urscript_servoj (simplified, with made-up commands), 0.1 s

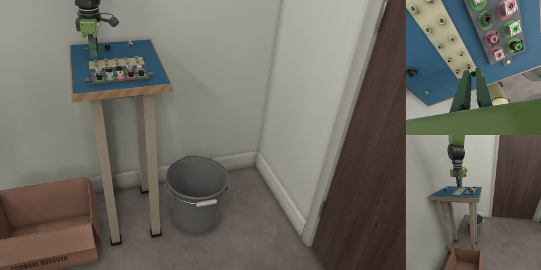R joints -2 59 103 0 18 59, 862 35 847, 0 0 -100, -83 -55 0, 12. Torso joints 816. Camera -45 -848 1401, 73 37 -58, 47 -88 4
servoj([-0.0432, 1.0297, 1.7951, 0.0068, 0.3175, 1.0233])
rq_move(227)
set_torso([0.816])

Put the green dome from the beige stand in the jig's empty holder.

servoj([0.0105, 1.0251, 1.7911, 0.0068, 0.3264, 1.0876])
rq_move(231)
